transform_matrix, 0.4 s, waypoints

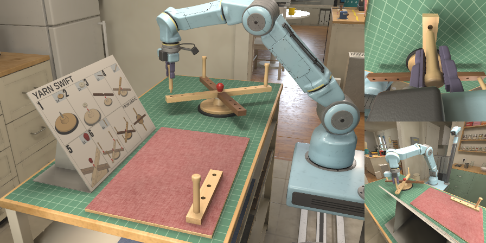R 649 -9 169, 2 -1 -100, 75 -67 2, 19. Base. Camera 152 1213 551, 32 -86 -40, -94 -34 -2
matrix: 0.666 0.746 0.017 0.649 0.746 -0.666 -0.008 -0.009 0.006 0.018 -1.000 0.169; gripper: 0.019
base: 0.000 0.000 0.000

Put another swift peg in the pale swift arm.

matrix: 0.662 0.749 0.016 0.649 0.750 -0.662 -0.009 -0.009 0.004 0.018 -1.000 0.161; gripper: 0.000
